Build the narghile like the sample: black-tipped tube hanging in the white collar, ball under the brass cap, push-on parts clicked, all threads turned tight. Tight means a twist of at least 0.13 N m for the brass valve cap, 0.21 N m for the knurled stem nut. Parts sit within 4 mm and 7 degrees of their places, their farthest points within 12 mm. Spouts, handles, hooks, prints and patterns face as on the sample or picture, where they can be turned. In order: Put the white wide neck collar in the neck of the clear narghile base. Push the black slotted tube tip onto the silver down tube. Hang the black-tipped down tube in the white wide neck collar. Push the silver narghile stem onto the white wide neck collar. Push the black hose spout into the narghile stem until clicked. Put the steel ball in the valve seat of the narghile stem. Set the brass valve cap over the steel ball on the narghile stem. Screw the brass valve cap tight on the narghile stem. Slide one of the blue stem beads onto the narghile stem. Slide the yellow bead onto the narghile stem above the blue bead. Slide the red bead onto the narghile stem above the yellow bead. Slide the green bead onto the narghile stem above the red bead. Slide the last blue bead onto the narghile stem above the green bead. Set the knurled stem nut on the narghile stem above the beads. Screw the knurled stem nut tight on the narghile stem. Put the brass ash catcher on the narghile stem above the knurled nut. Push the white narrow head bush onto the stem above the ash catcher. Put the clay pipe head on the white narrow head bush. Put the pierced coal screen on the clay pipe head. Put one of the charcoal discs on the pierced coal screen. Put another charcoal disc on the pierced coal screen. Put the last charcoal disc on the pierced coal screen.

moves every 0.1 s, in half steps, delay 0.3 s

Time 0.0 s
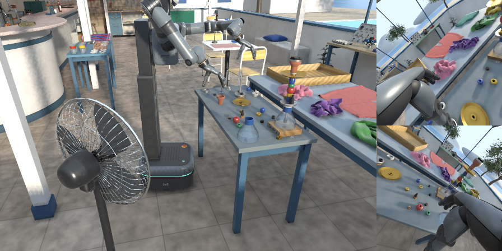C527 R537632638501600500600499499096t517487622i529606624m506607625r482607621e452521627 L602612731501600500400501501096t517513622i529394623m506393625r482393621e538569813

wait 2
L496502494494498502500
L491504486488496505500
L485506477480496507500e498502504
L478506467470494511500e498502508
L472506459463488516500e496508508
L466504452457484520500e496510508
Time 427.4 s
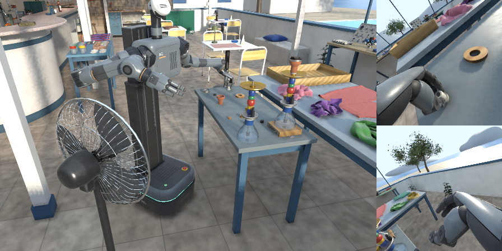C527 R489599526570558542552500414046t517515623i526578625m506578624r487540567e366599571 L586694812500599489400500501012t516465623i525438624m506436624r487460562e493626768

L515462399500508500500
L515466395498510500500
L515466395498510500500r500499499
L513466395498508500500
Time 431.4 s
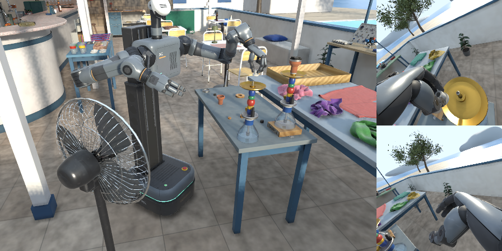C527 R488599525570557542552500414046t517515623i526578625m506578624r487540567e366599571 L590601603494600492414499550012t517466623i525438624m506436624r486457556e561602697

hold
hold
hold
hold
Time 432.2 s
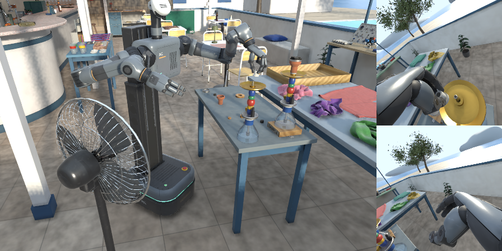C527 R489599526570557542552500414046t517515623i526578625m506578624r487540567e366599571 L589601601495599491414500551012t517466623i525438624m506437624r486457556e561602695

L489518486
L498520496
L500522502
L500524502
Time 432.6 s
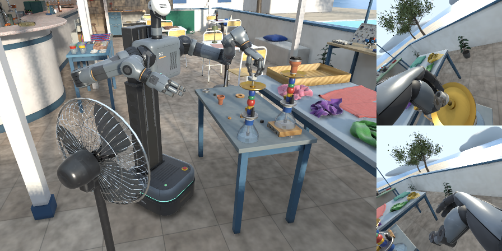C527 R488599525570557542552500414046t517515623i526578625m506578624r487540567e366599571 L585603595499600491414503551012t517466623i525438624m506437624r486457556e560603692

L500528500
L500536500e499510512
L500542502504500502500
L500544504504500504500
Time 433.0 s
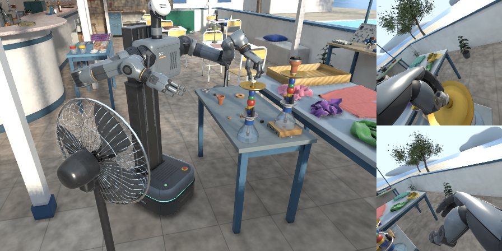C527 R488599526570557542552500414046t517515623i526578625m506578624r487540567e366599571 L585608595499600490414504551012t517466623i525438624m506437624r486457556e559605692

L498540504504500506500
L498544504t505462479i498521491m500519491
L500544502
hold
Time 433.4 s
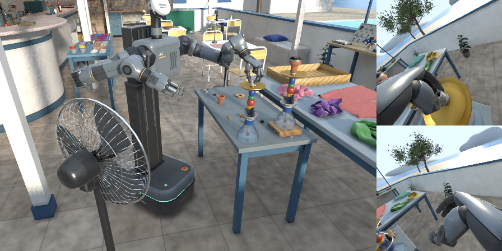C527 R488599526570557542552500414046t517515623i526578625m506578624r487540567e366599571 L585612595499600491414504551012t518466623i525438624m506436624r486457556e559607694

L502538502506500506500
hold
hold
L502544502
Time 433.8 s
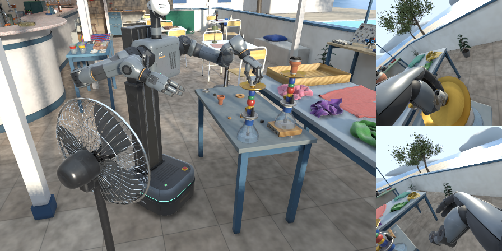C527 R488599526570557542552500414046t517515623i526578625m506578624r487540567e366599571 L584614595499600491414504551012t518465622i525437624m506435624r486457556e559607694

L500550502
L500550504
hold
hold
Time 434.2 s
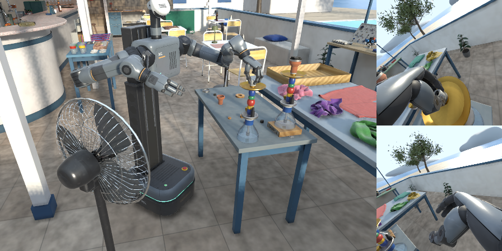C527 R488599526570557542552500414046t517515623i526578625m506578624r487540567e366599571 L584614595499600491414504551012t517464622i525437624m506435623r486457556e559607694

hold
hold
hold
L504534502504500506500
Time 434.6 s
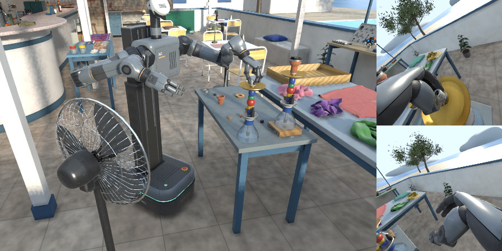C527 R488599526570557542552500414046t517515623i526578625m506578624r487540567e366599571 L584614595500600491414505551011t517464622i525437624m506435623r486457556e559608695

L504520500
L506510500502500504500
L504500500500500502500t504472487i499517494m500516494
L502500500t501490496i500506498m500505498
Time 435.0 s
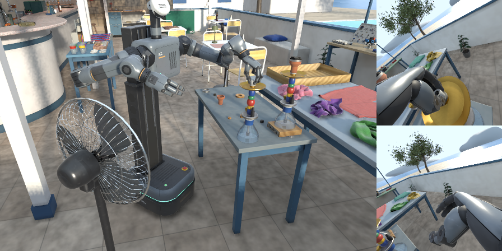C527 R488599526570557542552500414046t517515623i526578625m506578624r487540567e366599571 L584614595500600491414505551011t517464622i525437624m506435623r486457556e559608695

L502500500t500501500i500499500m500499500
Li500499500m500498500
Lt500501500i500498500m500498500
Lt500501500i500498500m500497500
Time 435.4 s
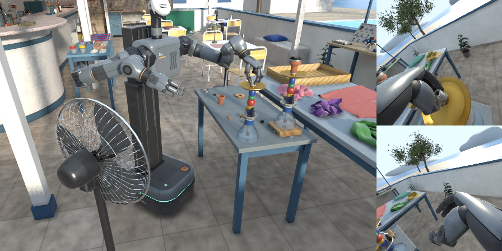C527 R488599526570557542552500414046t517515623i526578625m506578624r487540567e366599571 L585613595499600491414504551013t517465622i525437625m506435624r486457556e559607694

Lt500506500i501494500m500494500r500501502
Lt500511500i501492500m500492500r500501505
Lt499511501i500495500m500495501r500503507
L500498500t499506501i500499500m500500501r500502507
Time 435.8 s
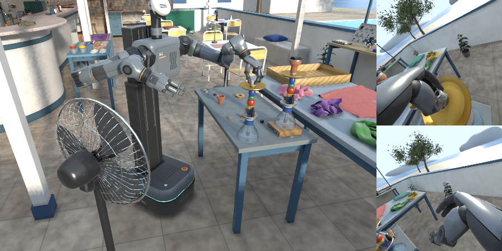C527 R488599526570557542552500414046t517515623i526578625m506578624r487540567e366599571 L585613595499600491414503551019t517468623i525434625m506432624r486457556e559607694

L500484502i500501500m500503501r500501505
L498468508t500503500i500497500m500499500r500500503
L495460532502506500500t500508500i501491500m500492500r500500502
L493464560502514502500t500514500i501486500m500486500
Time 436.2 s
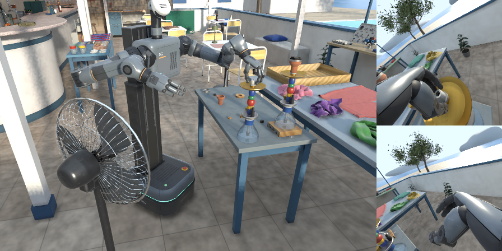C527 R488599526570557542552500414046t517515623i526578625m506578624r487540567e366599571 L585613595498600491414503551035t517479624i526428625m506427625r487460564e559607694

L490482585502520504500t500517500i502483500m500483500
L489500601504522504500t500518500i502483500m500482500
L491514605504522504500i501488500e485516603
L491522603504522504500
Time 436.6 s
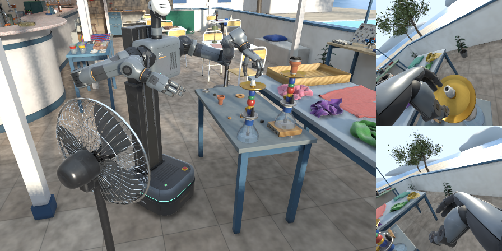C527 R488599525570557542552500414046t517515623i526578625m506578624r487540567e366599571 L584606602498600492416502555048t517485624i526421625m506421625r487460566e560605699

L491528603504522502500
L493532602504522502500
L493536600504522502500
L492540598504522502500
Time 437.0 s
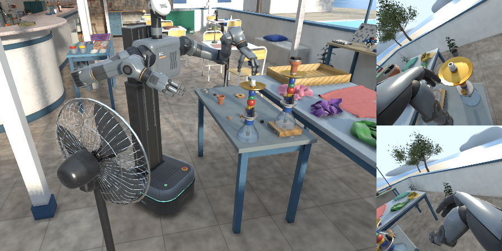C527 R489599526570557542552500414046t517515623i526578625m506578624r487540567e366599571 L582609627494600495428499569083t516503624i528403625m506403625r487460566e557609720

L492542596504522502500
L494544596502522502500
L494548594502520502500e427536557
L492552592504520502500e426538547
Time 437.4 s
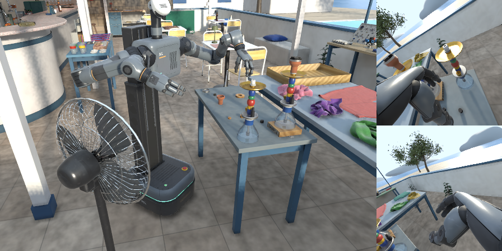C527 R488599526570557542552500414046t517515623i526578625m506578624r487540567e366599571 L580615646493600498439498579084t516503624i528403625m506403625r487460566e545613741

L492554592504520502500e424536540
L492556590502520500500
L490558589502520500500
L488560589502520500500
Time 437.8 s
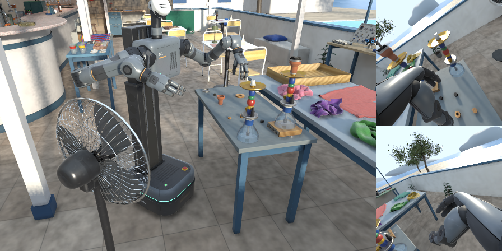C527 R488599526570557542552500414046t517515623i526578625m506578624r487540567e366599571 L579627669493600501454496589084t516503624i528403625m506403625r487460567e530621754

L486562589500518500500
L484562587500518500500
L482562585502518500500
L480562583500518500500
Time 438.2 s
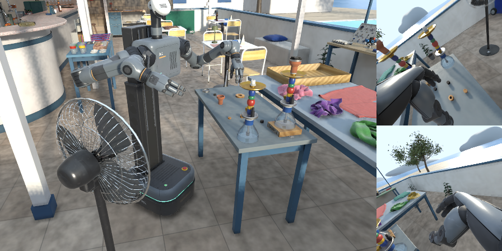C527 R488599526570557542552500414046t517515623i526578625m506578624r487540567e366599571 L577638687494600502467496594084t516503624i528403625m506403625r487460566e512627761

L478562581500518500500
L476564581500518500500
L472566579498518500500
L469564575498518500500
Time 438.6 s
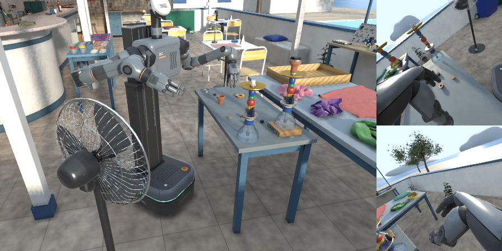C527 R488599526570557542552500414046t517515623i526578625m506578624r487540567e366599571 L572654708494600502481497598084t516503624i528403625m506403625r487460567e497630764

L471556565500516500500
L472548551500512500500
L479536533498508500500
L487524519498506500500
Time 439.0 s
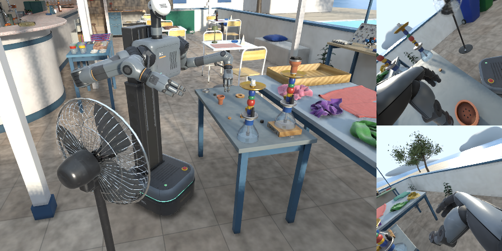C527 R488599526570557542552500414046t517515623i526578625m506578624r487540567e366599571 L566668725495600501495499600084t516503624i528403625m506403625r487460567e486630765

L494512508
hold
hold
hold
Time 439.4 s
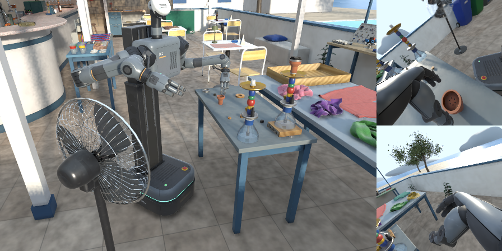C527 R488599526570557542552500414046t517515623i526578625m506578624r487540567e366599571 L562675731495600500501501600084t516503624i528403625m506403625r487460567e481630765

hold
L494514500t500496500i500504500m500504500
L488530503
L486536503t500496500i500504500m500504500
L490534500t500496500
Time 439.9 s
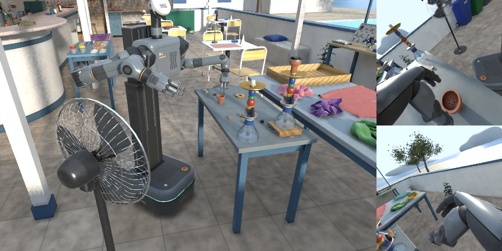C527 R488599526570557542552500414046t517515623i526578625m506578624r487540567e366599571 L562675731495600500501500600084t516503624i528403625m506403625r487460566e481630765

L496530500t501482500i499508500m500509499r500500498
L498524500t500498500i500503500m500504500r500500501
L500512500t501486500i499508500m500508499r500500499
L500504500t500507499i500498499m500498500r500500501
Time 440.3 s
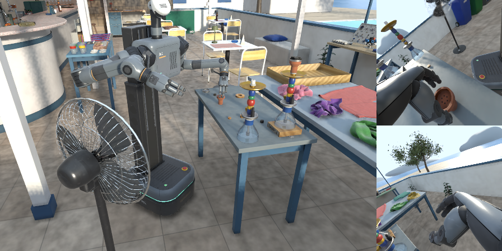C527 R488599526570557542552500414046t517515623i526578625m506578624r487540567e366599571 L559683731495600500501500600074t517498624i528408625m506407625r487460566e478631764

Li500498500
Lt500509499
Lt500498500i500504500m500503500
Lt500494500i500505500m500505500
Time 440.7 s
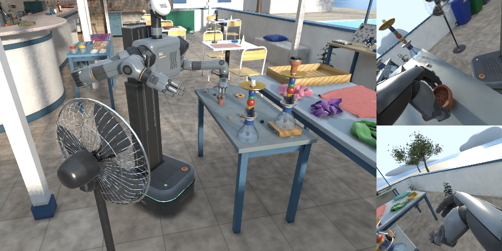C527 R488599526570557542552500414046t517515623i526578625m506578624r487540567e366599571 L559685731495600500501500600061t517490624i527413625m506413624r487460566e478632763

hold
Lt500495500i500505500m500505500
Lt500496500i500505500m500505500
Lt500501500m500500501
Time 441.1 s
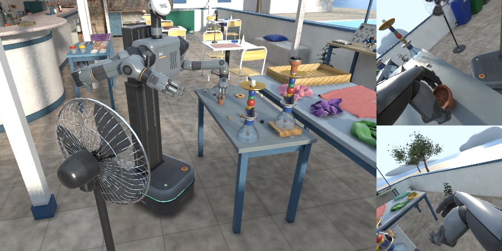C527 R488599526570557542552500414046t517515623i526578625m506578624r487540567e366599571 L559685731495600500501500600060t517491623i527415625m506414624r487460567e478632763

Lt500491500m500503500
Lt501474496i499510499m500511498r500500498
Lt503459490i499518497m500519495r500500497
Lt504457488i498521497m500521494
L500496500t504457487i498523496m500524493r500500497
L500482500t505457487r500500497
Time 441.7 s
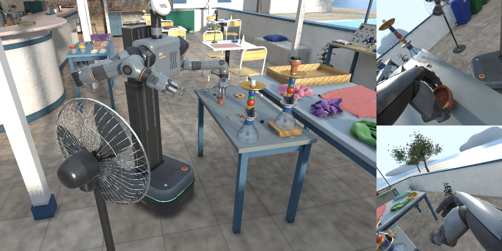C527 R488599526570557542552500414046t517515623i526578625m506578624r487540567e366599571 L559685731495600500501500600055t517488624i527418625m506416625r487460566e478632763

L502464496
L509450474500494500500r500500497
L518440447500490500500
L525438427500488500500
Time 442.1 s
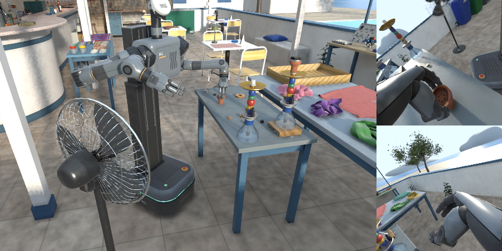C527 R489599526570558542552500414046t517515623i526578625m506578624r487540567e366599571 L559684731495600500501500600053t516487624i527418625m506417625r487460562e478632764

L528442417500486500500r500499498
L528442413500484500500
L528440415500484500500
L528440417498486500500r500499498
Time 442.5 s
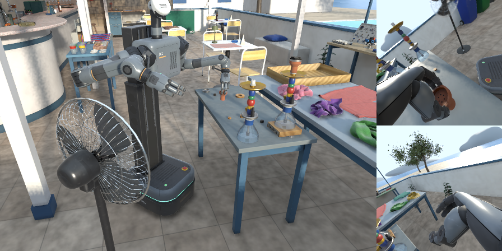C527 R488599526570557542552500414046t517515623i526578625m506578624r487540567e366599571 L563672721495600500494500600052t516486624i527420625m506417625r487460560e481631764

L528440417498486500500
L528438417500484500500
L526438417500484500500
L526436417498486498500
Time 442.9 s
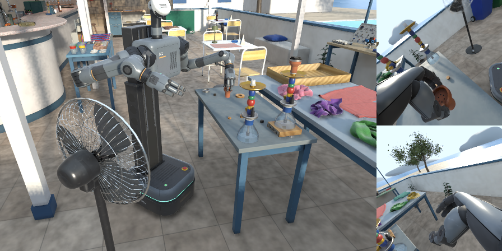C527 R488599526570558542552500414046t517515623i526578625m506578624r487540567e366599571 L569659703494600500483499599051t516486624i527420625m506417625r487459558e492633762

L526436417498486498500e579494472
L526436419498484500500
L526436419500484500500
L526436419500486500500
